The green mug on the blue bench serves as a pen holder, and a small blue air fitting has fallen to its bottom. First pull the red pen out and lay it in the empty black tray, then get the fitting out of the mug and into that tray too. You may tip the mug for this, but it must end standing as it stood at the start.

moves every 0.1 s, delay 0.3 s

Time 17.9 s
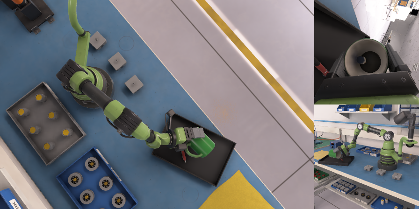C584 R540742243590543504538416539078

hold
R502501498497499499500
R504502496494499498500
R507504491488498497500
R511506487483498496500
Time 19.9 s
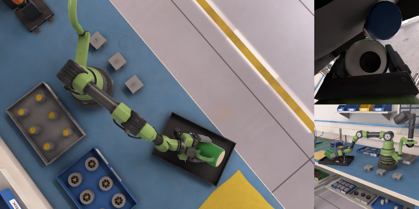C584 R549749231594531485526462589078

hold
hold
hold
hold
hold
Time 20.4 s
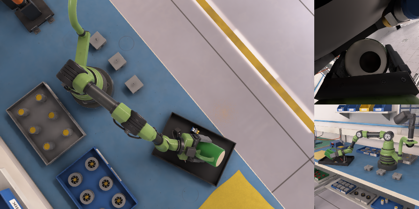C584 R549749231594531485526462589078

hold
hold
hold
hold
R499498502507501499500
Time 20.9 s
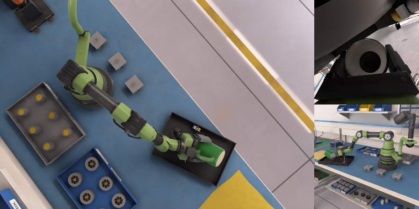C584 R549749231594531485526462589078

R498496505515501499500
R494492511526502500500
R489489517535504502500
R481487524542505505500
R475484530545506507500
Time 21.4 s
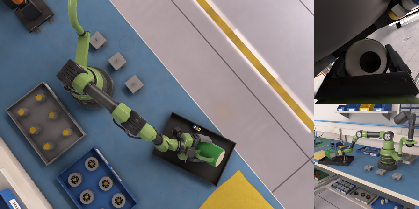C584 R549748233594532488527450582078

R469481535547507510500
R465479538547507512500
R462478541546508513500
R459478543544509514500
R457478544542509515500
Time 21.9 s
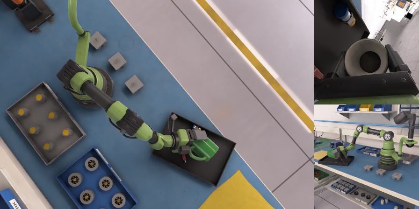C584 R539741245590544504540415535078

R455478545541510516500
R454479546539510516500
R454481546538510517500
R454484545538511519500
R454489544539512521500
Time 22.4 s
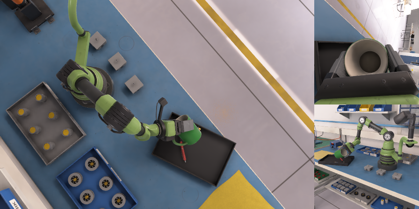C584 R523733261582553520556419482078

R455500543539513524500
R458512541538512525500
R466526532533509524500
R476536523526507521500
R486536513517504515500
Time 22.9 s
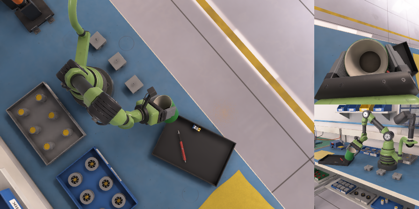C584 R503730281570559539566466433078

R493530507510502510500
R496521503
R498515501502500503500
R499509500
hold
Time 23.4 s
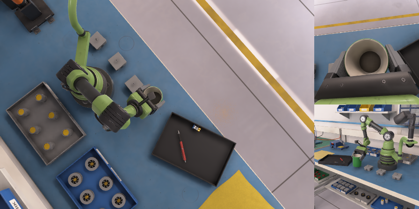C584 R497742287561561551565498424078

hold
hold
R500499500
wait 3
R500500500500500500516
hold
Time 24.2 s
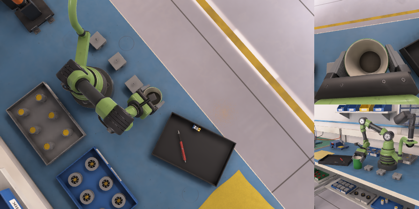C584 R497745287560561551565500424078

hold
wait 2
R496491497
R492478493
R487461488
R483447484
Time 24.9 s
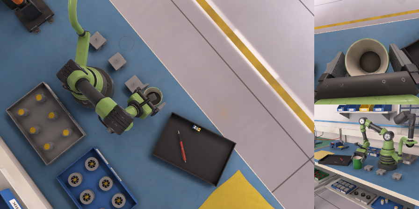C584 R497744287560561551565499424094

R482448484
R485457487500500501500
R490473492
R495486497
R498494499
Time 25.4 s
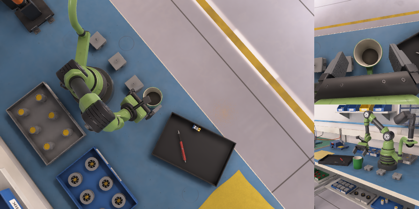C584 R491727282560562551565499424094

hold
hold
hold
hold
hold
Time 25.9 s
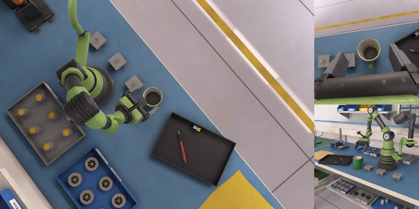C584 R489722280559562551565500424094

hold
hold
hold
hold
hold
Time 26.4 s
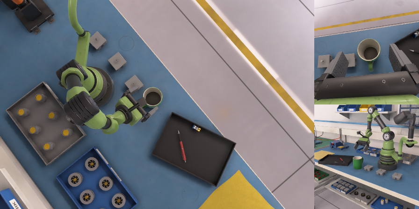C584 R489722280559562551565500424094

hold
hold
hold
hold
hold
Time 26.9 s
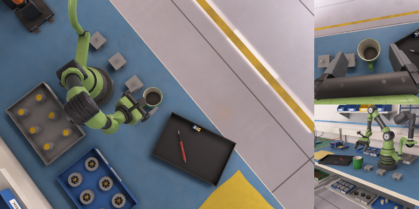C584 R489722280559562551565500424094

done
